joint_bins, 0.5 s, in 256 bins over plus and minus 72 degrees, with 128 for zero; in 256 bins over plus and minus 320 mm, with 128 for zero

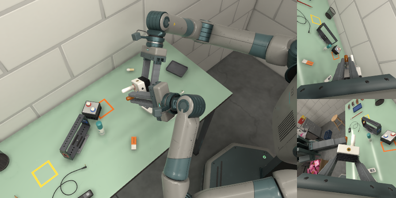R joints 71 28 -42 96 -84 90 30, 636 -39 258, 2 70 -72, 55 -61 -57, 70. L joints 66 19 -47 124 -149 98 118, 678 20 279, 80 -32 -51, 33 -48 81, 15. Torso joints 630. Base. Camera 508 538 1099, 12 -53 -84, -98 -19 -1

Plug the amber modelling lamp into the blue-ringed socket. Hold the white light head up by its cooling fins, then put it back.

128 128 128 128 128 128 128 119 128 130 129 126 129 125 126 0 128 128 128 128
